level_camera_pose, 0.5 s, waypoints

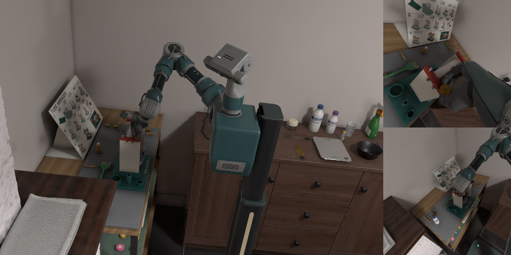R -143 935 1414, 1 100 1, -41 0 91, 25, tips 15 28 124, 24 68 125, 6 67 125, -10 43 55, -22 42 51. Base. Camera 1194, 5 52 85, 99 -10 0
R464734603501600501459500591025t500500500i500500500m500500500r500500500l500500500 B500500500

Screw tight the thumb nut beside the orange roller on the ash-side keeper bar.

R465734604501600501401500517030t500497500i500502500m500502500r500498506l500498505
